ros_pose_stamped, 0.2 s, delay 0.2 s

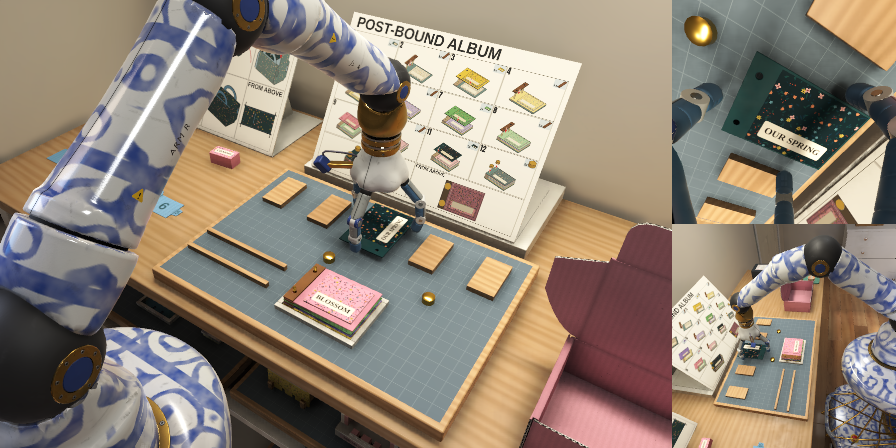R 610 -14 56, 1 0 -100, 100 -1 1, 113, tips 0 -64 147, 56 33 147, -56 33 146. Base. Camera -47 -367 658, 65 43 -63, 55 -83 0
pose: {position: {x: 0.6101, y: -0.0135, z: 0.0562}, orientation: {x: 0.712, y: 0.702, z: 0.002, w: 0.003}}
gripper: {position: 0.1134}
thumb: {thumb_x: 0.0000, thumb_y: -0.0644, thumb_z: 0.1466}
index: {index_x: 0.0559, index_y: 0.0325, index_z: 0.1467}
middle: {middle_x: -0.0561, middle_y: 0.0327, middle_z: 0.1462}
base: {forward: 0.0000, left: 0.0000, turn_left: 0.000}

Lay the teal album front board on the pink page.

pose: {position: {x: 0.6103, y: -0.0139, z: 0.0462}, orientation: {x: 0.712, y: 0.702, z: 0.003, w: 0.003}}
gripper: {position: 0.1130}
thumb: {thumb_x: 0.0000, thumb_y: -0.0636, thumb_z: 0.1464}
index: {index_x: 0.0556, index_y: 0.0323, index_z: 0.1468}
middle: {middle_x: -0.0558, middle_y: 0.0325, middle_z: 0.1463}
